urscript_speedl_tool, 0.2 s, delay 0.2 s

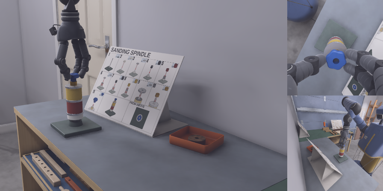R -244 218 1127, 0 100 0, 47 0 88, 35, tips 0 -29 176, 15 29 179, -15 28 178. Base. Camera 425, 0 26 97, 100 -1 0

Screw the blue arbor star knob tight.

speedl(in_tool([0.002, 0.002, 0.002, -0.03, -0.01, -1.77]), a=5)
rq_move(170)
set_thumb([0.000, 0.000, 0.000])
set_index([0.000, -0.005, -0.005])
set_middle([0.000, 0.000, 0.000])
set_base([0.000, 0.000, 0.00])
